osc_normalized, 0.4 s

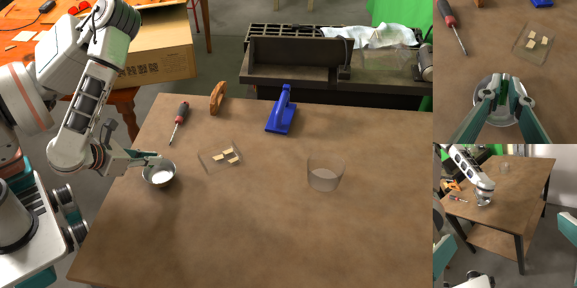R 388 -96 1275, 23 86 -46, 97 -24 5, 144. L 378 502 933, -11 76 -64, 99 14 0, 13. Camera 1114 322 1712, -62 33 -71, 54 84 -8

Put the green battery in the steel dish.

[0.000, 0.001, 0.000, 0.000, 0.000, 0.000, -1.00, 0.008, 0.031, -0.205, 0.000, 0.000, 0.000, 1.00]
